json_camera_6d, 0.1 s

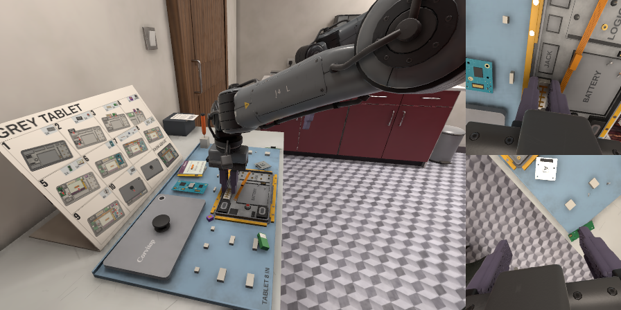R 203 -113 744, -18 94 28, -71 -32 62, 94. L -10 89 607, 0 88 47, 98 10 -19, 16. Base. Camera 395, -1 -88 -47
{"right": {"position": [0.203, -0.113, 0.744], "rotation": [-0.679, 0.087, -0.729, -0.711, -0.325, 0.624], "gripper": 0.094}, "left": {"position": [-0.010, 0.089, 0.607], "rotation": [0.217, -0.464, 0.859, 0.976, 0.099, -0.193], "gripper": 0.016}, "base": [0.000, 0.000, 0.000]}

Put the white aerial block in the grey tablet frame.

{"right": {"position": [0.203, -0.112, 0.744], "rotation": [-0.679, 0.087, -0.729, -0.711, -0.325, 0.624], "gripper": 0.094}, "left": {"position": [-0.010, 0.089, 0.607], "rotation": [0.217, -0.465, 0.858, 0.976, 0.098, -0.194], "gripper": 0.031}, "base": [0.000, 0.000, 0.000]}
